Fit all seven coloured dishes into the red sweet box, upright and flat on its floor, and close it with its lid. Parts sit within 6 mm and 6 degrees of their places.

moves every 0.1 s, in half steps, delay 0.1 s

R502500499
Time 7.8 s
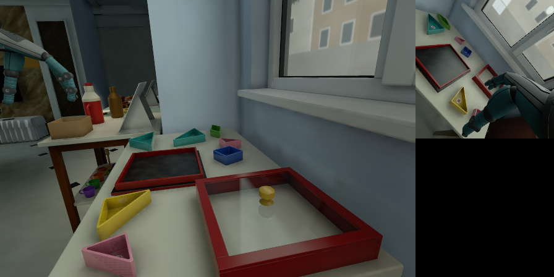C517 R425507344500600500596500526080t513490603i518589604m503590605e333446298

R506508498500504500500t500506501i500494501m500494500
R513520500501508502500t500511501i500489501m500488500
R527544499501518504500t500512501i500488501m500488500
R544570499501530504500t500512500i500489500m500488500
R559594498502538506500t500511500i500489500m500488500
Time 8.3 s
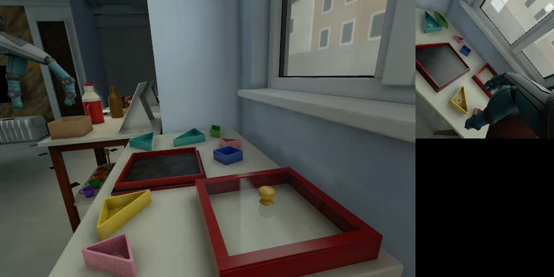C517 R427509344499600500597501523066t513500605i518578606m503579605e335446299

R568608499502544506500t500512500i500490500m500488500
R572614499502548506500t500512500i500489500m500488500
R572618499502550506500t500511500i500488500m500488500
R572618499500550506500t500510500m500492500
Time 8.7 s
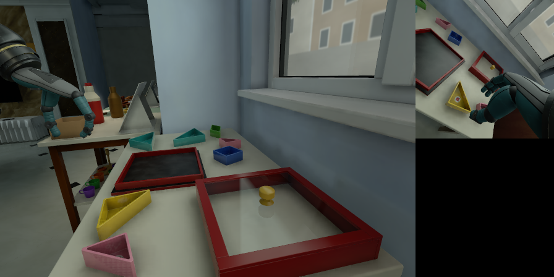C517 R436525344496600502600504500038t513513605i518565606m503564605e348448305

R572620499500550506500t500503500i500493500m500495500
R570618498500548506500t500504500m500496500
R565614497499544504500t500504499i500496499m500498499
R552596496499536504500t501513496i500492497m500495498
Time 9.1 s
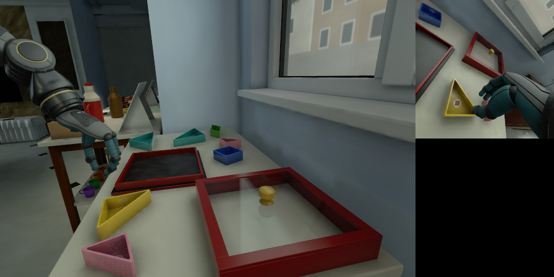C517 R447544344492600503596509473021t513521605i518555606m503556605e365456314

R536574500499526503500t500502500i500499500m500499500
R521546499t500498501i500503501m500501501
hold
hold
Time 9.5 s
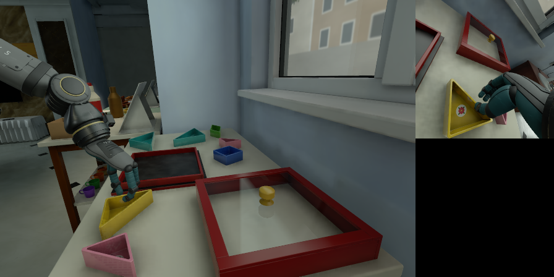C517 R454558344490599504590511457013t513527604i518552605m503553605e375466321

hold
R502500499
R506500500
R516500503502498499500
